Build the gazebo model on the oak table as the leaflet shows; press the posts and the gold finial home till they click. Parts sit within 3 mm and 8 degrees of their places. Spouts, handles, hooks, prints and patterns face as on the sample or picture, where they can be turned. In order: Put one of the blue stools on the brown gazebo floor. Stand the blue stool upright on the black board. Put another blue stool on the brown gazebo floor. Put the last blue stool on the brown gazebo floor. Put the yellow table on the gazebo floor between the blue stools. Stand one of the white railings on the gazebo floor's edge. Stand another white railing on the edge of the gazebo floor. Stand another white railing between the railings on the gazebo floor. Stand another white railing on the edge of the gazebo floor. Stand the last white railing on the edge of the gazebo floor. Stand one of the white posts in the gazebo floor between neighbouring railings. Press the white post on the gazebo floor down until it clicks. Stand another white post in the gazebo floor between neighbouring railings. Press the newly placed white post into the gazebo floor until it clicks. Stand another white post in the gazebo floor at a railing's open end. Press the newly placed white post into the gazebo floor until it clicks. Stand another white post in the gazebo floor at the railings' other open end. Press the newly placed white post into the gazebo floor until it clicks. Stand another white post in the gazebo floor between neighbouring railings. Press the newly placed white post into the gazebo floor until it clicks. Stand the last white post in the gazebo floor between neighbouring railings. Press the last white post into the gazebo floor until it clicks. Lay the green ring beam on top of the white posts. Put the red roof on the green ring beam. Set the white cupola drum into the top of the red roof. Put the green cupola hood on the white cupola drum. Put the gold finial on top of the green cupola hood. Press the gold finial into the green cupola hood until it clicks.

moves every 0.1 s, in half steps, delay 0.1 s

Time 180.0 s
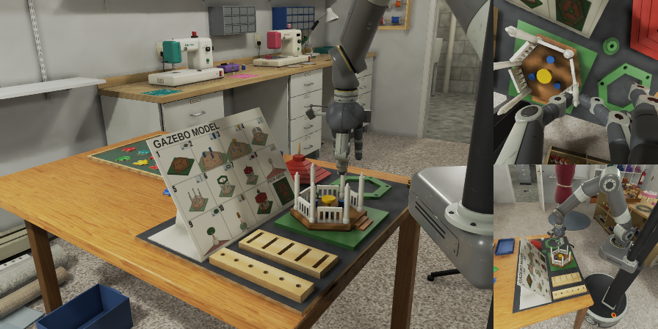C520 R564598522500600501535499594008t500484675i530595676m500515677r470599675e577463448

R502508499
hold
hold
Rt500505498m500493498r500499500
Rt500502499m500497499
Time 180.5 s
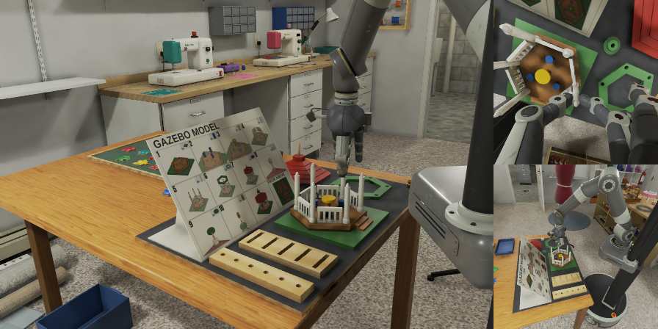C520 R565600522500600501535499594008t500484675i530595676m500515678r470598675e577464449

Rt500499500m500501500r500501500
Rt500498500m500502500r500501500
Rt500496500m500503500
Rt500495500m500504500
Rt500487500i500514493m500512500r500512492
Rt500488500i500520489m500512500r500519488
Ri500522486r500520487
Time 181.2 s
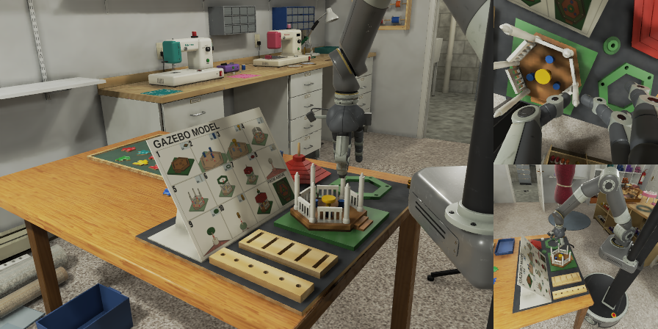C520 R565600522500600501535499594021t500477676i530598675m500521678r470601674e577464449

Rt500495500i500515489r500514490
Ri500510492r500507494
Ri500506495r500505496
R500498500i500504497
